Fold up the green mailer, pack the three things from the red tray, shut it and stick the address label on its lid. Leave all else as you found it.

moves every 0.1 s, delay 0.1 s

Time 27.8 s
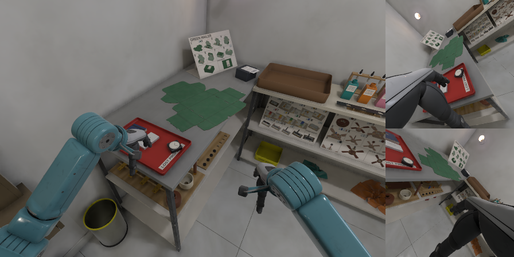C540 R549622324500600500523500597096t515488623i521606624m504606625e582604246 L458611348500600500477500403096t515512623i521394624m504394625e411601278 E513541

hold
B501499501
B504496504
B508492508
B512488511
B515484515
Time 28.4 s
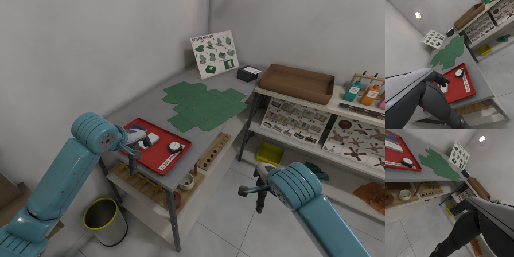C540 R549622324500600500523500597096t515488623i521606624m504606625e582604245 L458611348500600500477500403096t515512623i521394624m504394625e411601278 E513541

B519480519
B523476522
B526473525
B529470528
B533467531
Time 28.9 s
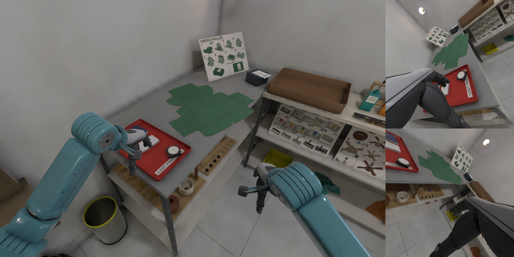C540 R549622324500600500523500597096t515488623i521606624m504606625e581604244 L458611348500600500477500403096t515512623i521394624m504394625e410601277 E513541

B536464534
B538461537
B541459540
B543457542
B545455543
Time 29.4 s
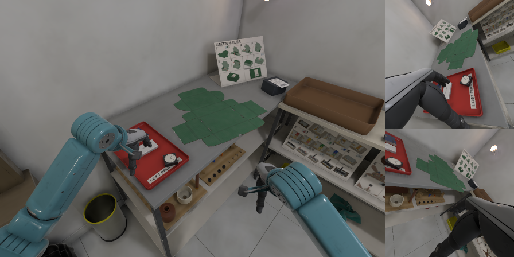C540 R549622324500600500523500597096t515488623i521606624m504606625e580604243 L458611348500600500477500403096t515512623i521394624m504394625e409601278 E513541

B547454544
B548452546
B549451547
B551450548
B551450549
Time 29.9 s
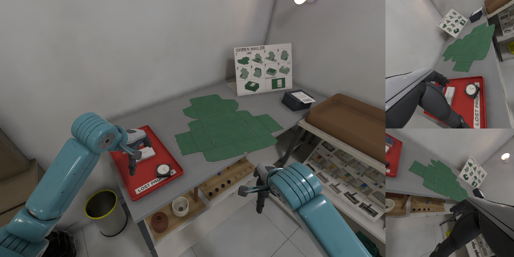C540 R549622324500600500523500597096t515488623i521606624m504606625e579604243 L458611348500600500477500403096t515512623i521394624m504394625e409601277 E513541

B551450549
B551450548
B551450548
B550451548
B549452547
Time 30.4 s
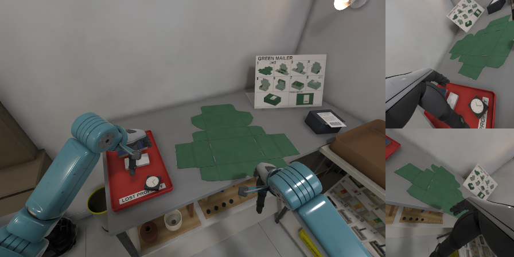C540 R549622324500600500523500597096t515488623i521606624m504606625e579604242 L458611348500600500477500403096t515512623i521394624m504394625e409601277 E513541

B547453545
B545455543
B544456542
B542458540
B539461538
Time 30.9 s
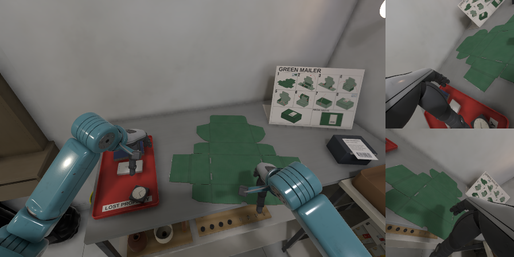C540 R549622324500600500523500597096t515488623i521606624m504606625e580604243 L458611348500600500477500403096t515512623i521394624m504394625e409601277 E513541

B536464535
B533466532
B530469529
B527472527
B524475523
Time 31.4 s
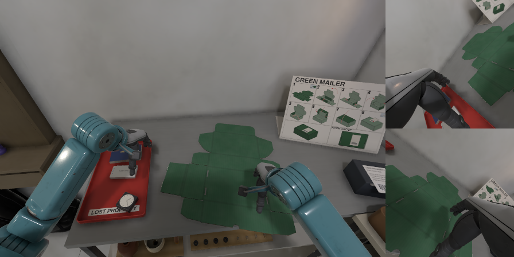C540 R549622324500600500523500597096t515488623i521606624m504606625e580604244 L458611348500600500477500403096t515512623i521394624m504394625e410601277 E513541

B520479520
B517483516
B513487512
B509490509
B505494506
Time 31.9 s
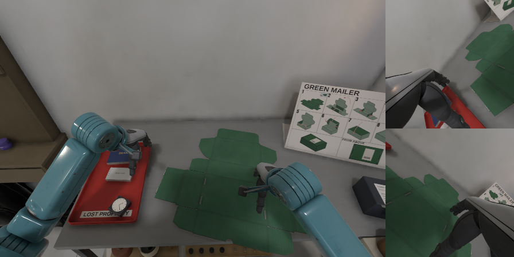C540 R549623324500600500523500597096t515488623i521606624m504606625e582604245 L458611348500600500477500403096t515512623i521394624m504394625e411601277 E513541

hold
hold
hold
E489506
E469518
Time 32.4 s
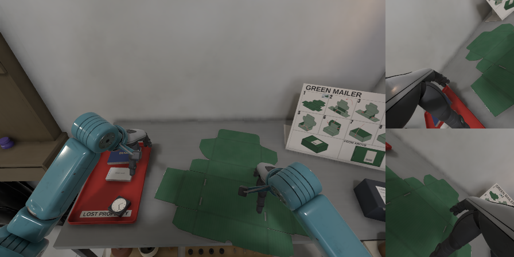C540 R549622324500600500523500597096t515488623i521606624m504606625e582604246 L457611348500600500477500403096t515512623i521394624m504394625e411601278 E513541

E451528
E450529
hold
hold
hold
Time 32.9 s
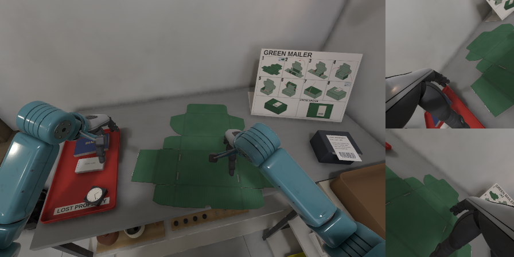C547 R528620334500600500503500600096t515488623i521606624m504606625e577601265 L434608338500600500498500400096t515512623i521394624m504394625e403598260 E501548

hold
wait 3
L501500500
L505501502499504500500
L516503505498511500500
L529506509496519500500
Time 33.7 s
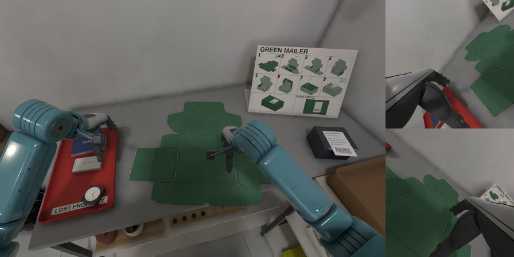C547 R527620335500600500502500600096t515488623i521606624m504606625e577601266 L434609338500600499494499400096t515512623i521394624m504394625e403598260 E500548

L541507512495528500500e508491526
L550506513495535499500e509486532
L556504511495540499500e511482536
L557500510496543499500e513477539
L554497509498543498500e513473539
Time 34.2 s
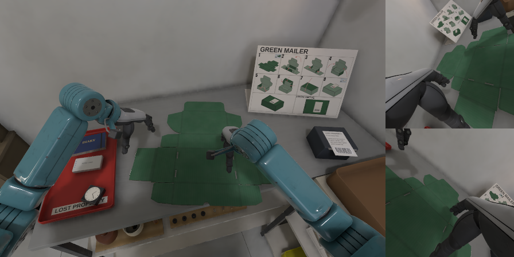C547 R527620335500600500502500600096t515488623i521606624m504606625e577601266 L460612344496599490438490422096t515512623i521394624m504394625e408592274 E500548

L548494509500540497500e513469537
L539492510501536496500e513467533
L530489511502531496500e512467529
L522488512504525496500e510469524
L516489513504518496500e508472518
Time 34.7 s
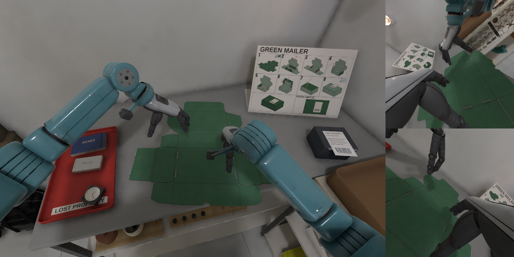C547 R527620335500600500502500600096t515488623i521606624m504606625e577601266 L481607349495600495403494478096t515512623i521394624m504394625e416575294 E500548

L510490512503513497500e507477513
L505493508503508498500e504485508
L502496504
hold
L500499500500500500500
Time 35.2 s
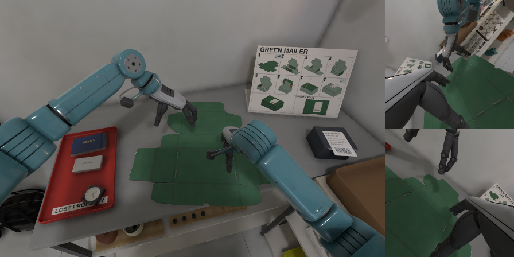C547 R527620335500600500502500600096t515488623i521606624m504606625e577601266 L485604354498600500400498495096t515512623i521394624m504394625e419565300 E500548

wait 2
R499499500
R492496500501499501500
R481491499502497502500e498496510
R468485496504494503500e498491517
R457480492505492504500e495488522
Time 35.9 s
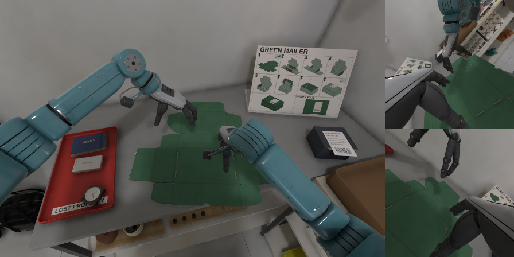C547 R523618335499600501499499600096t515488623i521606624m504606625e576600268 L485604353498600500400498495096t515512623i521394624m504394625e419565300 E500548

R449478486505490505500e492484526
R447479480505488505500e492480529
R450482474504487504500e492476530
R457488469504488502500e492473530
R465494467503489500500e493472528
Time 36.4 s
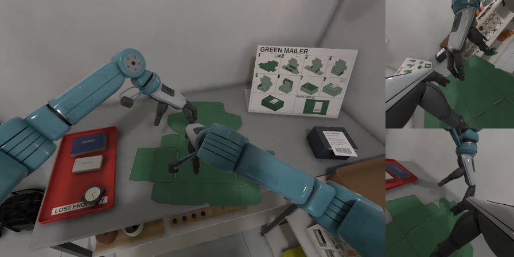C547 R496607326490599510481488597096t515488623i521606624m504606625e572591282 L485604353498600500400498495096t515512623i521394624m504394625e419565300 E500548

R475501469502490498500e493472524
R485505473501492497500e495473521
R493508479500494497500e496477517
R497508484500495497500e497482512
R500505490500497497500e498487508 L500500501
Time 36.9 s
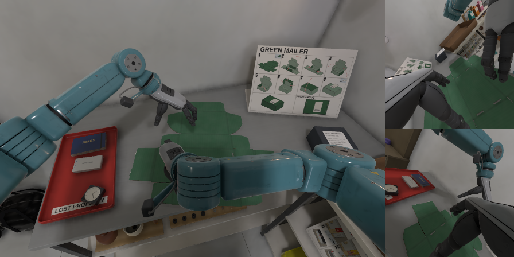C547 R484608311492599513465485592096t515488623i521606624m504606625e569576294 L485604353498600500400498495096t515512623i521394624m504394625e419565300 E500548

R501502495e499493504
R500501499
hold
hold
hold
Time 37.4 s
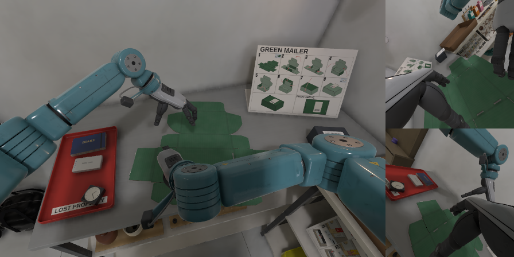C547 R484609309495599513462486591096t515488623i521606624m504606625e568573296 L485604354498600500400498495096t515512623i521394624m504394625e419565300 E500548

R500502500e501508497 L500502500
R500508500e500528489 L500508500e503513499
R500516500e498546482 L500516500e505526499
R500522500e497554479 L500524500e505532500
R500525500500500500500e496552479 L500526500e503532500
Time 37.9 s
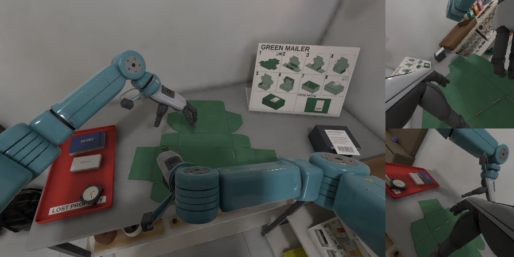C547 R484610308495599512462486591096t515488623i521606624m504606625e567580291 L485605353498600500400498495096t515512623i521394624m504394625e420567299 E500548

R500524500e496545482 L500524500e502529501
R500520500e495539487 L500520500e501526502
R500520500e494538487 L500520500e501526502
R500519500e493538486 L500519500e501526503
R500518500e491538484 L500518500e501526503
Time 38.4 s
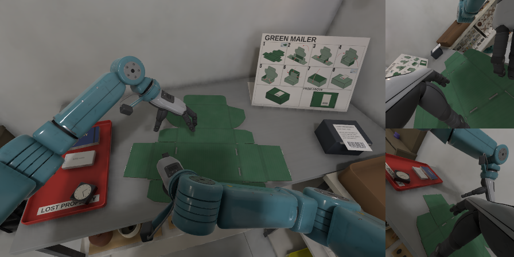C547 R484612304495599512462487591096t515488623i521606624m504606625e565593278 L485606349498600500400498495096t515512623i521394624m504394625e421572296 E500548

R500515500e488538483 L500514500e501525504
Re487530481 Le501517503
hold
Re497504494
L500501499
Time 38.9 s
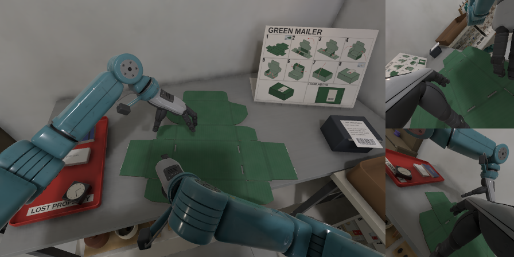C547 R484609302495599513462486591096t515488623i521606624m504606625e559602268 L485603347498600500400498495096t515512623i521394624m504394625e421575294 E500548

hold
hold
Rm500497500
Ri498500500m500480498
Ri496500500m500453483
Ri495500500m502445459
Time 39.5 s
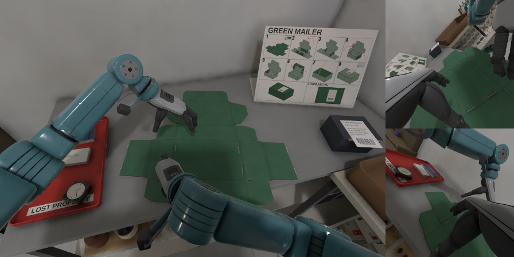C547 R484609302495599512462486591096t515488623i521606624m504600625e559602267 L485603346498600500400498495096t515512623i521394624m504394625e421575294 E500548

Rm502461454
Ri498500500m502485468
hold
Rm500500496
Rt500501500i500499500 Lt500499500i500501500m500501500
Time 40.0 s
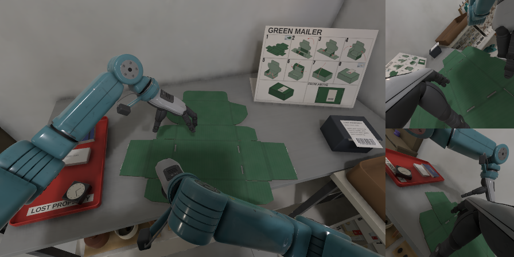C547 R484609302495599512462486591072t515488623i516605624m506544576e559602267 L485603346498600500400498495096t515512623i521394624m504394625e421575294 E500548

R499504500t500506501i500493501 L500504500t500494501i500506501m500507500
R499509500t500511501i500489501 L500509500t500489501i500511501m500512500
R499511500t500514500i499486497 L499512500t500485501i500514501m500512500
R498511500t500513495i500486491 L499513500t500487500i500512500m500512500
R498512500t500512489i500486484 L499513500t500488500i500511500m500512500
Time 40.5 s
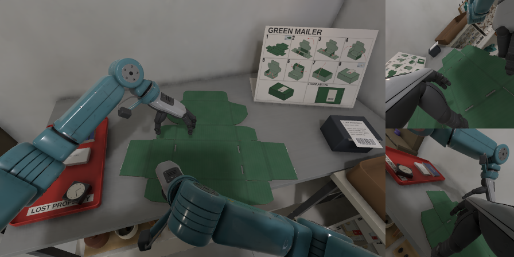C547 R484612302495599512462486591055t515499624i515593625m506544575e560603266 L485606346498600500400498495081t515501624i521406626m504405625e421576293 E500548

R499512501501500500500t500512484i501489486 L500512500t500497500i500501500m500501500
R499511501t500510487i500497492 L500512500t500486500i500508500m500504500
R499512500t500505493i500498498 L500513500t500497500i500503500m500504500
R498512500t500503498i500498499 L499513500t500492500i500505500m500504500
R498511500t500501499i500500499 L499512500t500503500i500500499m500503500
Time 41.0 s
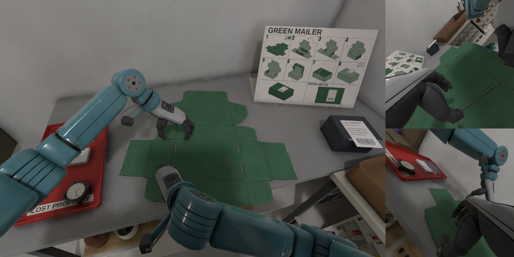C547 R483618302495599513462486591029t516517607i516578608m506544575e561604263 L485613346498600500400498495054t515485625i521418626m504415625e421578292 E500548

R499511500i500499500 L500512500i500500499
R499511501 L500513500i500499500
R498512501 L500513500
R498512501 L500512500500501500500
R499510500 L500511500
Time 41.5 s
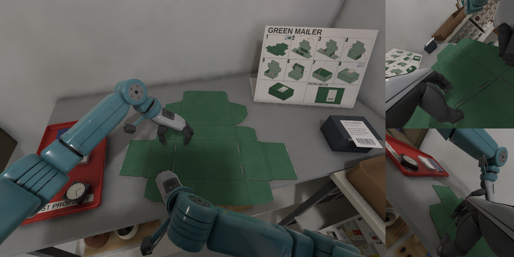C547 R482625302495599513462486591027t516518607i516576608m506544575e562605261 L484620346498600500400498495055t515488625i521418625m504418625e422581290 E500548

R500508500 L500511500
R500507500 L500511500
R500507500 L500510500
R500507500 L500510500
R500507500 L499512500
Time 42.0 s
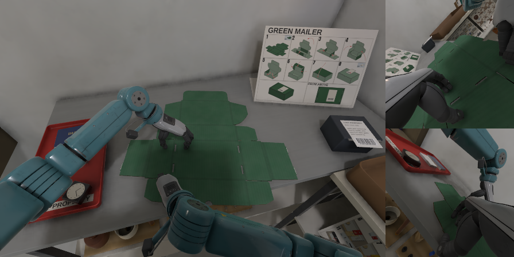C547 R482629302495599513462486591027t516518606i516576608m506544575e563606260 L485625347499600500400499496055t515488625i521418625m504418625e423582290 E500548

R500505501 L498514500
Rt501500500e503499503
hold
Lt500499500i500498501m499497501
Li500497501
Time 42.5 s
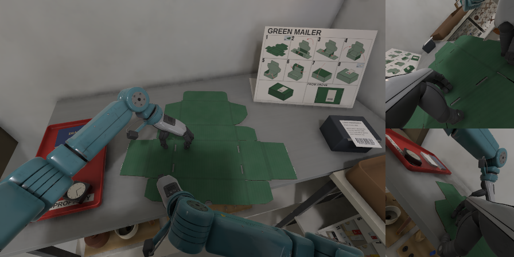C547 R482630303495599513462486591026t515518606i516576608m506544574e564605261 L485626347500600500400500496054t515489624i521420625m504420625e423582290 E500548

R500504504t502499501 L498516500
R500504507 L498520500
R500504510 L497521500i499496501m500497501
R500504511 Lt499497500
R501502509505499502500 Li499494500m500496501
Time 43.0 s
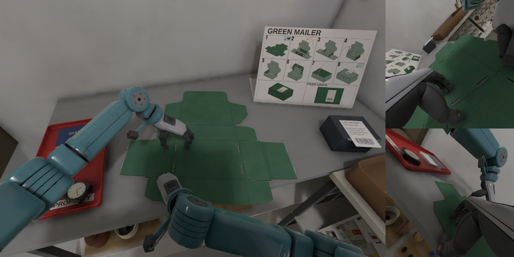C547 R482630305495599513462486591027t517518606i516576608m506544574e564605262 L485626348501600500400501496055t516490624i522421625m504419625e424582291 E500548

R501500506512497505500 L497521499
R501498505517496508500t499501500 Lt499497500i499494500
R501496504518496509500t498502500 Lt499497500i499494500
R500494505517496508500t497502500 Li499493501
R500491505516496508500t496503499 Lt499496500
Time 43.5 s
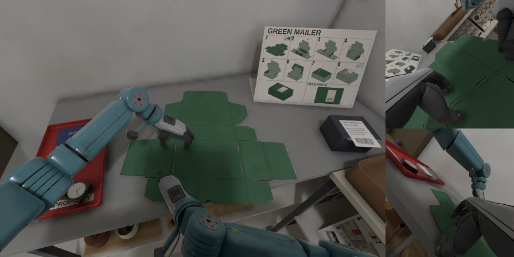C547 R481627306483592535459461583030t519515608i516576608m506544574e570606258 L485626348500600501400500496055t515489624i521420625m504418625e424582291 E500548

R501490506514496507500t496504498 Li499493501m501496501
R501489507511496506500t495505498e513496500
R501488509508497504500t495506498 Li499492500
R501488511t495506498
R500492511t495506497 Lt500497501
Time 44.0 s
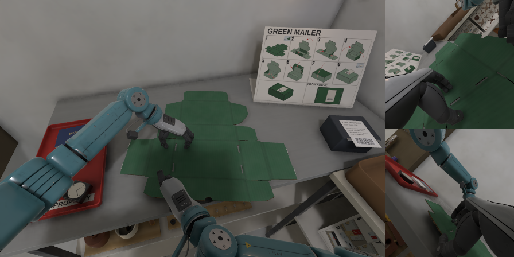C547 R481622306472582549459443571029t518515607i516576608m506544574e577605255 L485626348501600501400501496055t514488624i521419625m504417625e424582291 E500548

Rt494506497
R501499509t494506498 Lt501497501m501499502
Li500492501
Lt502498500
R501498512t495503499 Lt502501500i500489500m500496501
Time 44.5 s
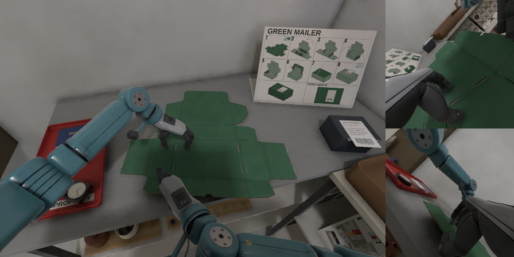C547 R481620306471582550459443571025t516519606i516576608m506544574e577605256 L485626348500600501400500495055t514488625i521418625m504417625e424582291 E500548

R501493516499500499500 Lt502502500i500488500
R502489520498501499500t496502499 Lm500495500
R502488523499503499500 Lt502503500i500487499
R502490524499504498500t496501500 Lt503504500
R502491526499505498500t496500501 Lt503505500i501486499
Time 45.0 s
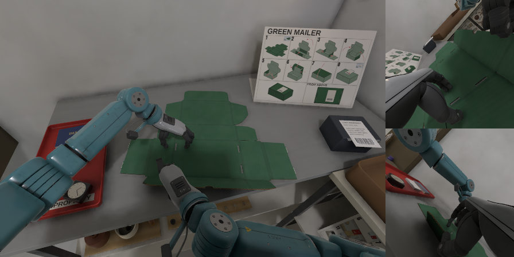C547 R481614311473584548460445573024t516521605i516576608m506544574e576604260 L485626348501600501400501496057t514488624i520418625m504414625e424582291 E500548

R503493528499505499500t496499501e493494516 Lt503506501m500497501
R504495531499505499500t497498501
R504499531500505500500 Lt504506501
R504503530502504500500t498495502 Li500505501
R503509529503503500500t498494502 Lt502498500i500505501m500499501
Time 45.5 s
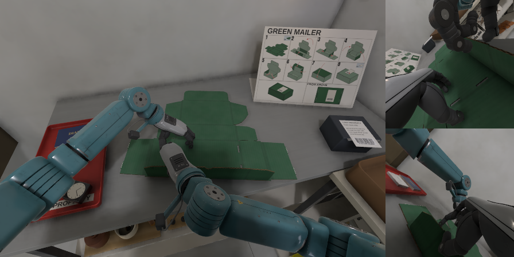C547 R482609323478584549466446577022t515523605i516576608m506544574e571601267 L486626348499600502400499496065t514490624i521404625m505417624e424582291 E500548

R503514529502501501500t499493502 Lt501491500i500509501m500501501
R501514526503500502500 Lt502484499i499513501m500503500
R501515521504500502500 Lt502482498i499515501m500504500
R501514516504500501500t500499500e502499501 Li500514501
R501513512503500501500t501499500 Lt502484499i500513501
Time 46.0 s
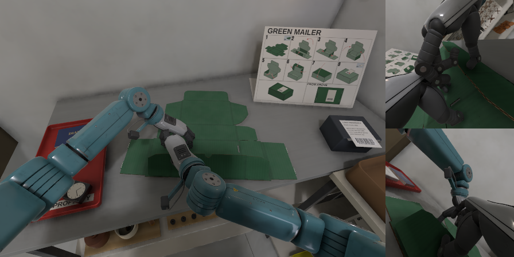C547 R483615335477581554468441575028t514517607i516575608m506544574e571601268 L485626348499600501400499496062t514490624i521406625m504419624e424582291 E500548

R501510510t502499500 Lt502488500i500512501m500501501
Rt503500500i500501500 Lt501493500i500510501m500499501
R500499503495501498500 Lt501495501i500508501m500498501
R499486494488501496500i500502500 Lt501496500i500506500
R500477486485501498500t502500500 Lt501495500i500505500m500498501
